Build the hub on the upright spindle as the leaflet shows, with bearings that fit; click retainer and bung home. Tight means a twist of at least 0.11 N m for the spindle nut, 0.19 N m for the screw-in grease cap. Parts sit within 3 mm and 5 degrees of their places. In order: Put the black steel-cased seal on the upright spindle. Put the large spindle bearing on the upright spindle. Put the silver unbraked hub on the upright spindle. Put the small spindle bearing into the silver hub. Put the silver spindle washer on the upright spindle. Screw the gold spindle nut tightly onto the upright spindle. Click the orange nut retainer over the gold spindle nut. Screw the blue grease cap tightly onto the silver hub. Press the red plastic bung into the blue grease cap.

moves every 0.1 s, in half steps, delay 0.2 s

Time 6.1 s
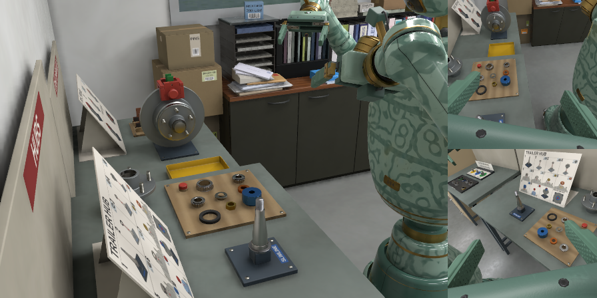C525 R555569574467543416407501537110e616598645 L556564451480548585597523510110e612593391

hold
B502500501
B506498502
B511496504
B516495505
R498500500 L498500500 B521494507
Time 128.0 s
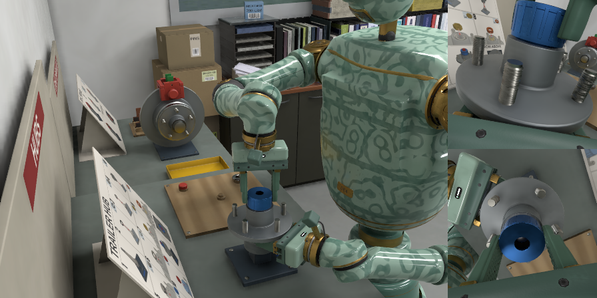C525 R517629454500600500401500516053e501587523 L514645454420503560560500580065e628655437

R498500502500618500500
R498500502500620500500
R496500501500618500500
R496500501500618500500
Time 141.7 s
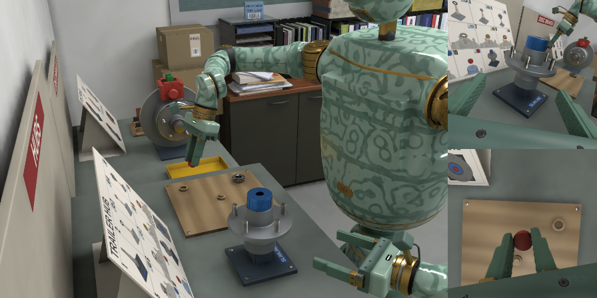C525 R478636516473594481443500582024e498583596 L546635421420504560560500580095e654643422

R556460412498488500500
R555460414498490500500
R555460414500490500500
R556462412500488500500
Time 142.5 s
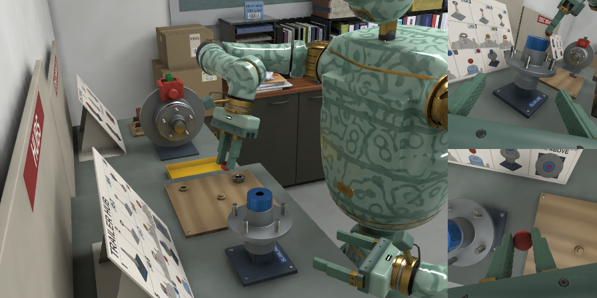C525 R501620477476594477431500572024e491570555 L546635421420504560560500580095e654643422

R556500412498490500500
R550508421500490500500
R533510450
R515504479
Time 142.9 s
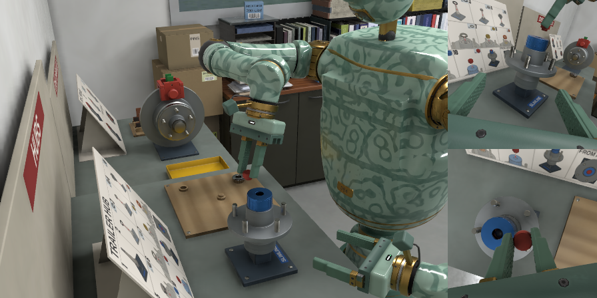C525 R513618457478594475425500566024e496569535 L546635421420504560560500580095e654643422

hold
R500500500
hold
hold
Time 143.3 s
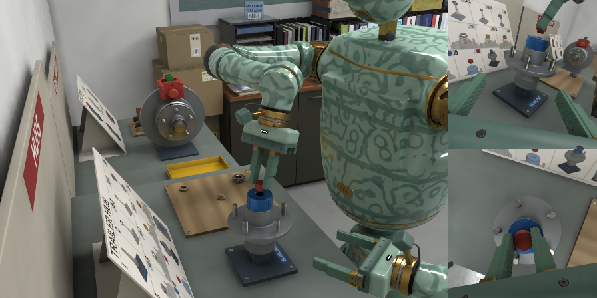C525 R516619453478594475424500565024e497569532 L546635421420504560560500580095e654643422

R498506502
R498512502
R500514502
R502514500
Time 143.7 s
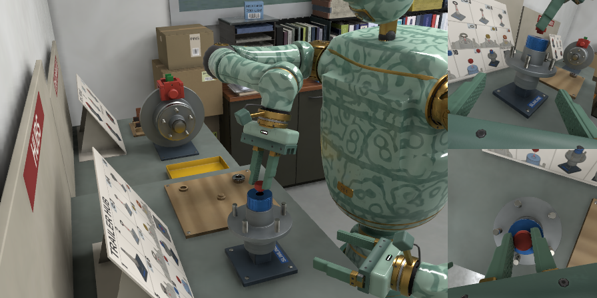C525 R516620453478594475424500565024e497570532 L546635421420504560560500580095e654643422

R500514500
R500518500
R500522500
R500524500
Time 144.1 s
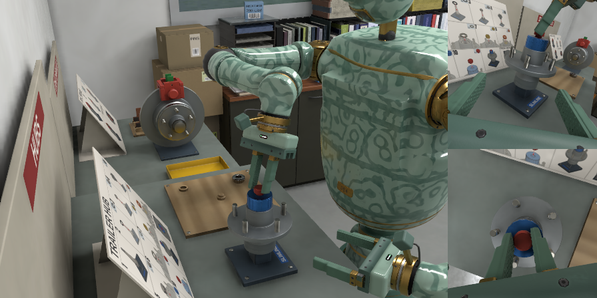C525 R516622453478594474424500565024e497572532 L546635421420504560560500580095e654643422

R500522500
hold
hold
R500512500
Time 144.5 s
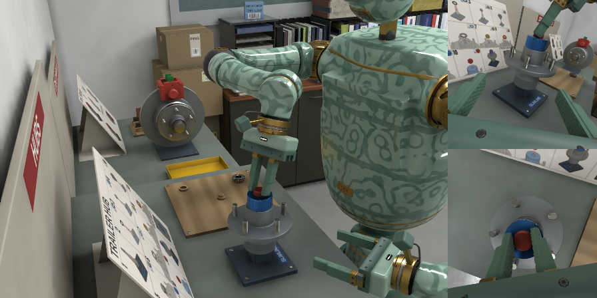C525 R516623453478594474424500565024e497572532 L546635421420504560560500580095e654643422

R500506500
R500502500
R500496500
hold
hold
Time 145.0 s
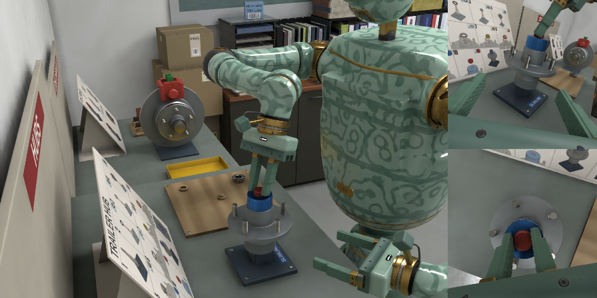C525 R516623453478594475424500565024e497572532 L546635421420504560560500580095e654643422

R502496500498500500512
hold
hold
hold
